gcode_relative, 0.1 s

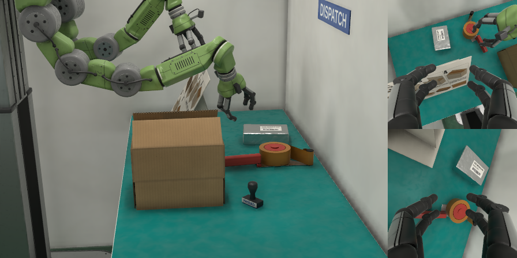R 701 -82 183, 28 36 -89, 83 37 41, 55, tips 18 -35 147, 18 35 147, -18 35 147, -18 -35 147. L 563 97 345, 42 -13 -90, -29 -96 0, 64, tips 18 40 147, 18 -40 147, -18 -40 147, -18 40 147. Base. Camera 538 -1971 765, 0 95 -32, 100 -1 -2

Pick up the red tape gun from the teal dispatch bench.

T1 G91 G1 X0.6 Y-8.8 Z-8.4 A-4.4 B-2.7 C6.8 S55.3
T2 G91 G1 X0.0 Y0.0 Z0.0 A0.0 B0.0 C0.0 S64.3
